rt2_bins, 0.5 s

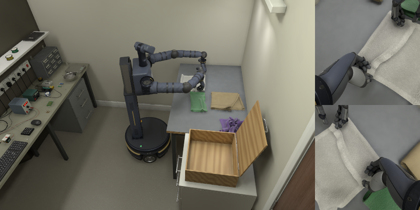R 560 29 31, -55 15 -82, 83 19 -52, 21, tips 15 30 124, 21 67 125, 4 65 124, -12 65 121, -27 69 109. L 633 256 31, -55 15 -82, -62 59 52, 19, tips 15 -30 124, 22 -64 125, 4 -64 124, -13 -64 122, -28 -67 110. Base. Camera 105 -1837 1517, 2 75 -67, 99 -8 -7

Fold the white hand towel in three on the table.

0 128 128 128 128 128 128 171 128 128 128 128 129 128 127 132 129 128 132 128 128 130 128 128 128 129 128 128 128 167 128 127 128 126 124 128 128 125 129 128 124 128 129 123 128 128 128 128
